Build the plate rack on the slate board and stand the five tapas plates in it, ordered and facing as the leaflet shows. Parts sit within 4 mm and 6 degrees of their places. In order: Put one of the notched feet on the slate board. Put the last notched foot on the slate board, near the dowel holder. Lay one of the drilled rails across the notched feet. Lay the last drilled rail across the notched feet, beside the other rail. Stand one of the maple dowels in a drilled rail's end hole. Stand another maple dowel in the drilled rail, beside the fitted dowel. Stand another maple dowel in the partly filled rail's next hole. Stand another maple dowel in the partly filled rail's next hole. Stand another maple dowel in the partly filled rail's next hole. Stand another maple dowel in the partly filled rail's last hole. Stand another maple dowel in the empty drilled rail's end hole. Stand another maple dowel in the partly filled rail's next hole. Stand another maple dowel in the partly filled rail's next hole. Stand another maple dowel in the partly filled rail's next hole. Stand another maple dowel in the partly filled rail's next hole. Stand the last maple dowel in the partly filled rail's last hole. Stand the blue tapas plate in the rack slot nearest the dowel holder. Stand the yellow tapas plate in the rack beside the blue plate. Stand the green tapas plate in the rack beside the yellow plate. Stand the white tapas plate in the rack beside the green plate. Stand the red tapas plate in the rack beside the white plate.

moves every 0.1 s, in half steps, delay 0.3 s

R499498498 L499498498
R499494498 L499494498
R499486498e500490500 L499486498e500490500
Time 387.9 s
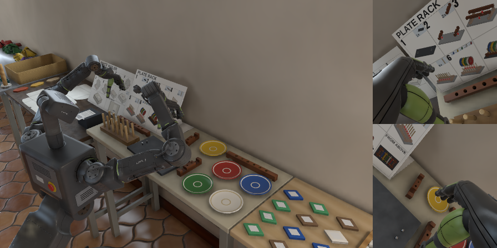C530 R473691593500600500559500580096t515488623i521606624m504606625r487607622l472604602e485678510 L396694684499600500441499420096t515512623i521394624m504394625r487393622l472396602e319687655

R499476498e500478500 L499476498e500478500
R497466500e500466500 L499464498e500466500
R497458497e500460500 L499456498e500460500
R497448497e500454503 L499448498e503454500
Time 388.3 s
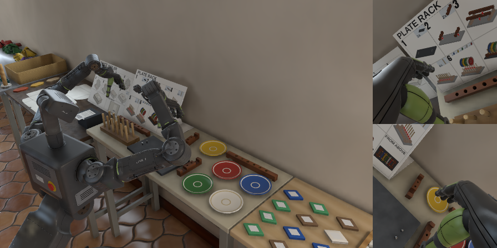C530 R473689593499600500559500580096t515488623i521606624m504606625r487607622l472604602e485677510 L396692684499600500441499420096t515512623i521394624m504394625r487393622l472396602e319686655

R499446498e500454503 L497448497e503454500
R497450500e500454503 L497450497e502454499
R499454498e498456501 L497454500e500456500
R499456498e500458500 L497456500e500458500
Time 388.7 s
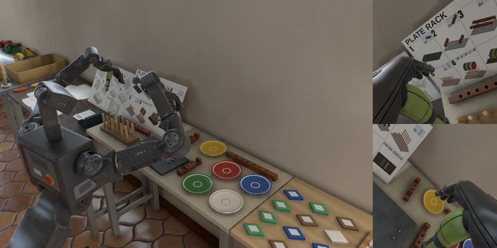C530 R473679593499600500560500580096t515488623i521606624m504606625r487607622l472604602e485668510 L396683684499600500441499420096t515512623i521394624m504394625r487393622l472396602e319678655

R499456498e500458500 L499456498e500460500
R499458498e500460500 L499458498e500460500
R497458497e501460502 L499458498e500460500
R497456497e501458502 L497456497e500460500
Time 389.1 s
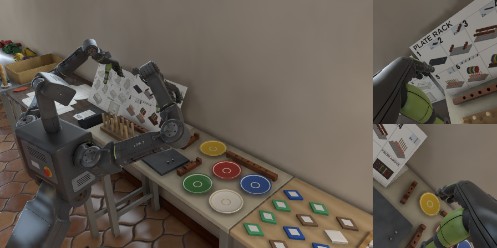C530 R473670593499600500560500580096t515488623i521606624m504606625r487607622l472604602e485658511 L396673684499600500441499420096t515512623i521394624m504394625r487393622l472396602e319668655

R499456498e500456500 L497456497e500458500
R499456498e500458500 L499456498e500458500
R499456498e501460502 L499456498e500460500
R499456498e501458502 L499456498e501458502
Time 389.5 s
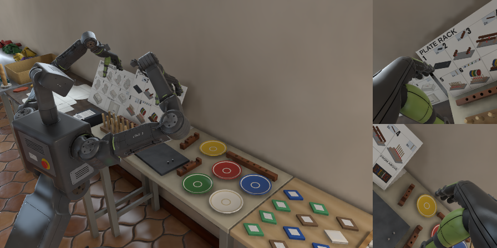C530 R473661593499600500560500580096t515488623i521606624m504606625r487607622l472604602e485649511 L396664684499600500441499420096t515512623i521394624m504394625r487393622l472396602e319659655

R496454498e500456500 L499454498e500456500
R496454498e500456500 L497454497e500458500
R497456497e500458503 L497454497e500458500
R499460498e500460500 L496460498e500460500
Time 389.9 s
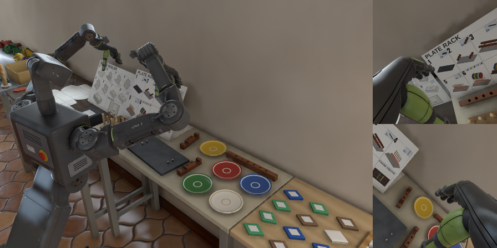C530 R473651593499600500560500580096t515488623i521606624m504606625r487607622l472604602e485640511 L396655684499600500441499420096t515512623i521394624m504394625r487393622l472396602e319649655

R499468498e502466499 L497468500e498466501
R499478498e502476499 L499480498e498478501
Re501488502 L499490498
R497496497
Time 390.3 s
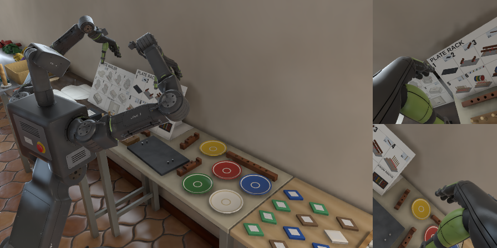C530 R473643593499600500559500580096t515488623i521606624m504606625r487607622l472604602e485631511 L396646684499600500441499420096t515512623i521394624m504394625r487393622l472396602e319640655

hold
hold
hold
hold
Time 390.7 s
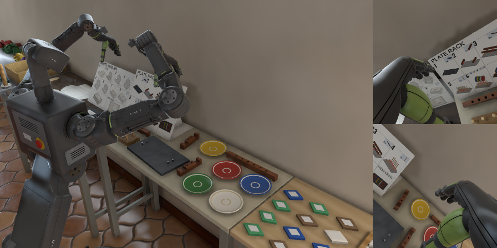C530 R473641593499600500560500580096t515488623i521606624m504606625r487607622l472604602e485627510 L396644684499600500441499420096t515512623i521394624m504394625r487393622l472396602e318637655

Lr500501500
Li501500500m501500500r500518501l500505503
Li502500500r500547490l503533506
Li502500500m502500500r502562461l507560489
Lr503543450l507557460
Lr502517458l502529455
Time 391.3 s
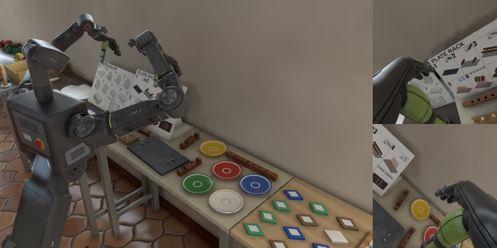C530 R473641593499600500560500580096t515488623i521606624m504606625r487607622l472604602e485628510 L396644684499600500441499420096t515512623i521394624m504394625r488398622l472397603e318637655

Lr501502481l501504470
Ll500497491
Lr500500498l500500496
Rr500499500 Ll501500498
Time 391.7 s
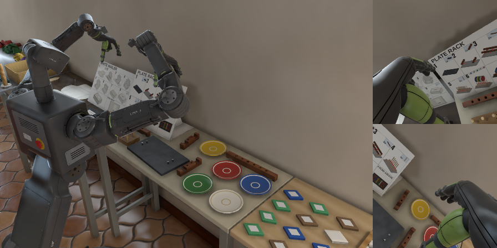C530 R473641593499600500560500580096t515488623i521606624m504606625r487607622l472604602e485627510 L396644684499600500441499420096t515512623i523394624m506394625r490459573l478463571e318637655

Ri501500500m501500500r500482501l500495503 Lr500500499
Ri502500500r501452490l503467506
Ri502500500m502500500r502438461l507440489
Rr502457449l507443460
Rr501483462l502472455
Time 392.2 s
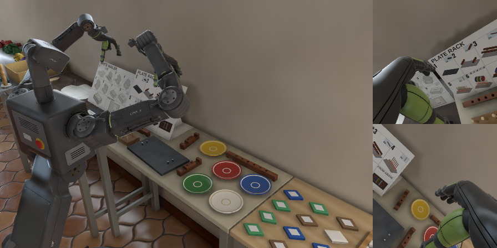C530 R473641593499600500560500580096t515488623i521606624m504606625r487602622l472603603e485627510 L396644684499600500441499420096t515512623i523394624m506394625r490460567l479461560e318637655

Rr501498481
Rl500501489
R499500498t500504501i500494501m500495500r500500496l501500496 L497498497
R503520495t500512501i500485501m500488500 L482510491503504497500
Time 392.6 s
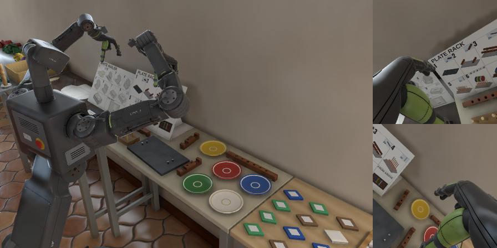C530 R473641593499600500560500580096t515488623i523606624m506606625r490540574l478537571e485627510 L396644684499600500441499420096t515512623i523394624m506394625r490460566l479461560e318637655

R511546491500502500500m500488500 L463526486506510495500
R517572489500506500500t500508500i501496500m500490500 L444542479509516492500
R520590486500506500500t500505500i501498500 L431552476510522490500
R521600485500506500500t500506501i500497500m500498500r500501499l500500499 L424558474510524490500
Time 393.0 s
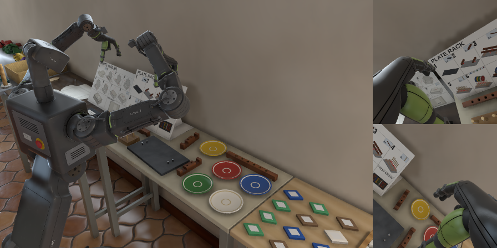C530 R474643593500600500559500580091t515493624i523598626m506601625r490540567l479539560e485628509 L395645684500600501440501420096t515512623i523394624m506394625r490460566l479461560e316638655

R521602485502506499500t500516500i499491500m500494499r500500498l500500498 L427556475510522490500
R524602485t500501500i499500500m500499500r501500500l501500500 L442544477508518491500
R526602484501504502500i500502500e499540464 L459532485505512493500
R526602484501506502500r500500501l500500501e496530470 L480516491502506496500
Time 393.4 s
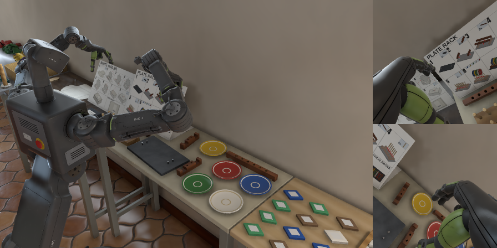C530 R478662590500600500563501578073t515503624i524590625m506591625r490540566l479539560e487638503 L381656679507599508429511430096t515512623i523394624m506394625r490460566l479461560e295649652

R527602486500508500500 L495504497
R527602486500506500500
R524602485500506500500t500499500
R523600484502506499500
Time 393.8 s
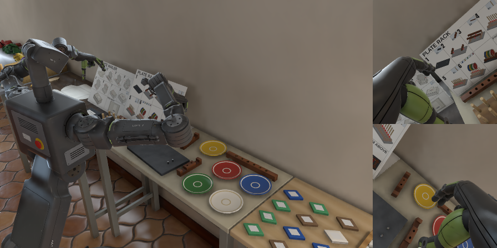C530 R483684587500600500566500575070t515505625i523589626m506590625r491540566l479539560e487647495 L372664676514598512424518438096t515512623i523394624m506394625r490460566l479461560e280654645

R523600484502506499500
R524598485500506500500
R523596487501506502500
R520576489
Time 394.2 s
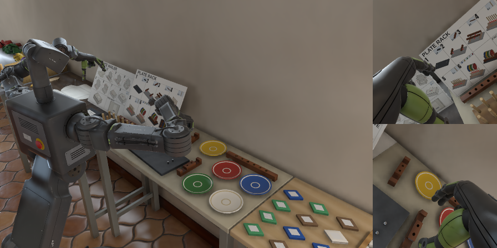C530 R488705585500600499569501573071t515504624i523590626m506590625r490540566l478539560e487654490 L373664676514598511423518438096t515512623i523394624m506394625r490460566l479461560e280654645

R512552493502504499500 L499498498
R505526493
R500506497
hold
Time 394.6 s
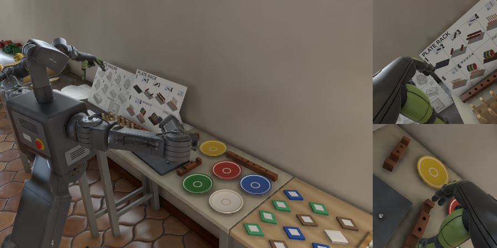C530 R494728581499600500572501570072t515503624i523590625m506590625r490540566l478539560e487660490 L373664676514598511423518438096t515512623i523394624m506394625r490460566l479461560e280654645

hold
hold
R499498498
hold
R497496497 L497496497
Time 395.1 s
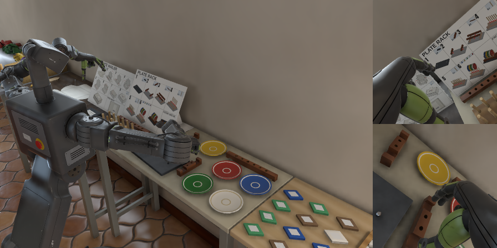C530 R495731581500600500573500569072t515503624i523590625m506590625r490540566l478539560e487661490 L372664676514598511423518438096t515512623i523394624m506394625r490460566l479461560e280654645

hold
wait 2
R502516499
R503534497500502500500
R502540496e503506513
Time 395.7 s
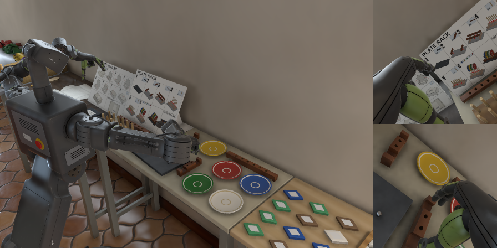C530 R495731581500600500573500569072t515503624i523590625m506590625r490540566l478539560e487661490 L372664676514598511423518438096t515512623i523394624m506394625r490460566l479461560e280654645

R500538497
R502530499
R499526498
hold
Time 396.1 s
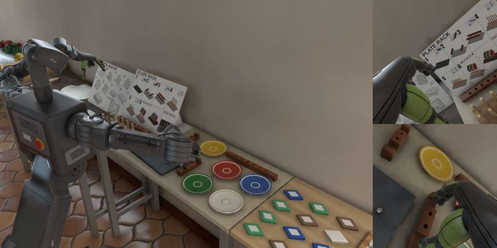C530 R496738580500600500573500568072t515503624i523590625m506590625r490540566l478539560e487662491 L372663676514598511423518438096t515512623i523394624m506394625r490460566l479461560e280654645

R497502497
L499498498
hold
Rt500505500i500496500m500495500
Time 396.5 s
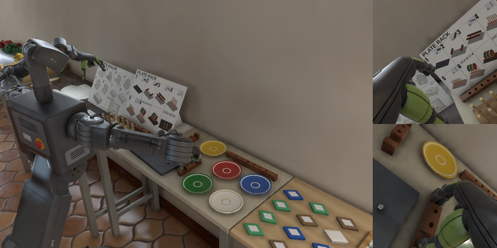C530 R496743580500600500573500568072t515503624i523590625m506590625r490540566l478539560e487663493 L372664676514598511423518438096t515512623i523394624m506394625r490460566l479461560e279654645

R500500500
Ri500496500m500495500
Rt500504500i500495500m500495500
Rt500504500m500495500
Rt500504500i500495500m500495500
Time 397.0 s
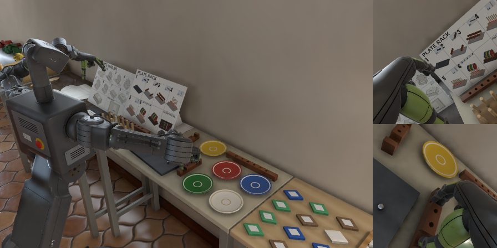C530 R496743580500600500573500568067t515506625i523588625m506588625r490540566l478539560e487664493 L372664676514598511423518438096t515512623i523394624m506394625r490460566l479461560e280654645

Rt500504500i500495500m501500500
Rt500499500i501500500m501500500
Rt500505500i500499500m500497500r500500499l501500499
Rt500510499i500496499m499495499r500500497l501500497
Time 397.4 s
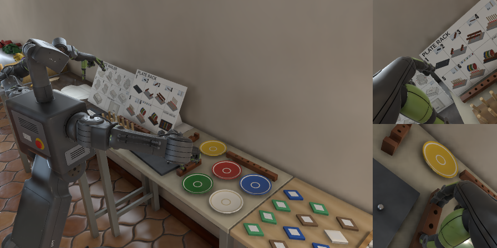C530 R496743580500600500573500568056t515510625i523581626m506582625r490540566l478539560e487664493 L372664676514598511423518438096t515512623i523394624m506394625r490460566l479461560e280654645

Rt501514499i499494500m499493499
Rr500500497l501500497
Rt501514499i499493500m500492499r500500497l501500497
R499496498r500500497
Ri500493499r500500497l500500498
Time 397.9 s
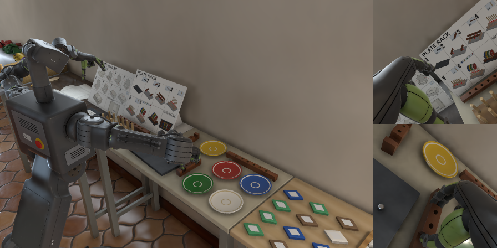C530 R496743580500600500573500568055t515511624i524581625m506581625r490540564l479539557e487664493 L372664676514598511423518438096t515512623i523394624m506394625r490460566l479461560e280654645

R499494498r500500497l500500498
R499480498
R496462498r500501498l500501498
R480448504500502500500
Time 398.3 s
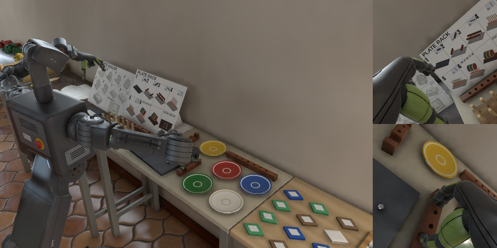C530 R496743580500600500573500568054t515511625i524580626m506581625r490539560l479539554e487664493 L372664676514598511423518438096t515512623i523394624m506394625r490460566l479461560e280654645

R461444512500504500500
R440442518500504500500r499501499l500501499
R427440524500506500500
R422444525499506498500
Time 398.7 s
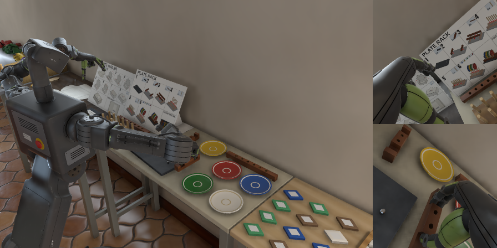C530 R493735581500600500574500567054t515511625i524580625m506581625r490540558l479540552e487662492 L372664676514598511423518438096t515512623i523394624m506394625r490460566l479461560e280654645

R430454522497506500500r500502499l500501499e511486558
R456486513
R484518503
R497522497
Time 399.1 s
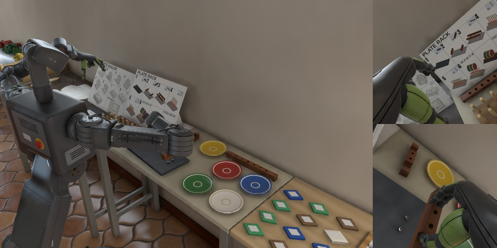C530 R478723587500600500577500564054t515511625i524580625m506581625r490541557l478541551e489660499 L372664676514598511423518438096t515512623i523394624m506394625r490460566l479461560e280654645

hold
hold
hold
R497518505501502502500
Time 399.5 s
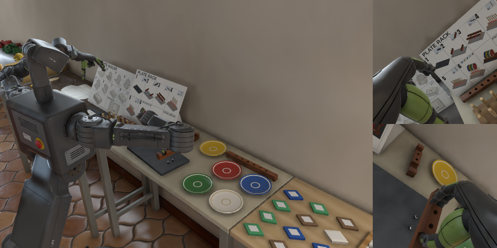C530 R474725588500600499577500563054t515511625i524580625m506581625r490543556l478542551e490660505 L372664676514598511423518438096t515512623i523394624m506394625r490460566l479461560e279654645

R496536511
R496540508
R498536504
R498528501
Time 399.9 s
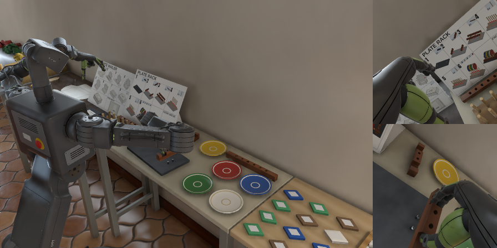C530 R474728589499600500578501563054t515511625i524580625m506581625r490543556l478542551e490661506 L372664676514598511423518438096t515512623i523394624m506394625r490460566l479461560e279654645

R499522498
R499516498
R499514498
R499514498500502500500
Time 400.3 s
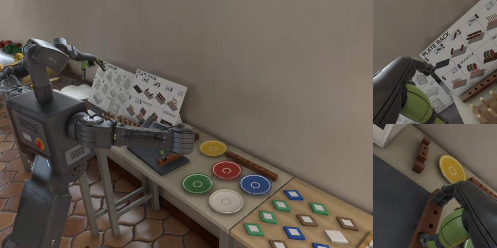C530 R473735590499600500578501563054t515511625i524580625m506581625r490543556l478542551e489665509 L372664676514598511423518438096t515512623i523394624m506394625r490460566l479461560e279654645

R499512498
R500506497
hold
R499500498
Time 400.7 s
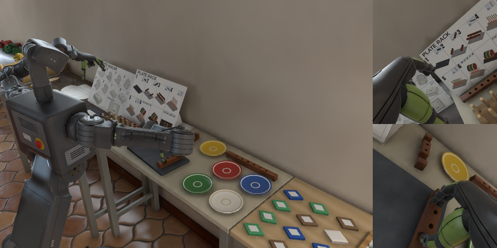C530 R473739590499600500578501562054t515511625i524580625m506581625r490543556l478542551e489667510 L372664676514598511423518438096t515512623i523394624m506394625r490460566l479461560e279654645

hold
Rt501511499i499495500m500495499
Rt500504500i500498500m500498500
R500498497t500499500i500501500m500501500
Rt500497500i500503500m500503500
Rt500495500i500505500m500505500
Rt500492500i500509500m500510500r500500503l500498504
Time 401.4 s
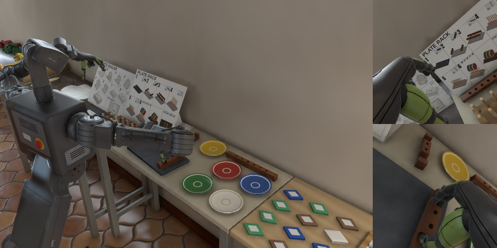C530 R473739590500600500578500562056t515510625i524581625m506581625r490543556l478542551e489667510 L372664676514598511423518438096t515512623i523394624m506394625r490460566l479461560e280654645

R499494498t500495500i500507500m500511500r500499504l500499503
R499480498m500510500r500498507l501498506
R503462503500498500500r500499504l500500503
R510450518500496500500m500499500r500501503l500500503
R516446536500494500500m500497500r500500502l500500502
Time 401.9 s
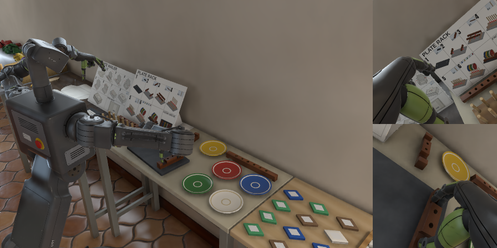C530 R473739590500600500578501562071t515503625i524589626m506589625r490542559l478541553e489667510 L372664676514598511423518438096t515512623i523394624m506394625r490460566l479461560e279654645

R526452559500490500500t500501500m500496500r500500502e502474537
R536462579500488500500e501476551
R541474588500486500500r500499501l501500501
R541484591502486499500r500499501
